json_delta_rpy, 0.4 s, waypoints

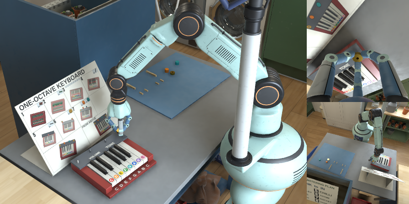R 414 342 75, 1 0 -100, -90 -44 -1, 19, tips 0 -17 146, 15 9 146, -15 9 146. Base. Camera -574 1156 1140, 57 -58 -59, -71 -71 1

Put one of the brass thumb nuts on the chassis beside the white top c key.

{"arm": {"position": {"x": 0.1, "y": -0.2, "z": -7.4}, "rotation": {"roll": 0.4, "pitch": 0.3, "yaw": 0.5}, "grip": 0.03, "thumb": {"thumb_x": 0.0, "thumb_y": 16.7, "thumb_z": -8.8}, "index": {"index_x": -19.7, "index_y": -11.6, "index_z": -12.3}, "middle": {"middle_x": 21.0, "middle_y": -11.8, "middle_z": -13.7}}, "base": {"forward": 0.1, "left": -0.5, "turn_left": 0.0}}
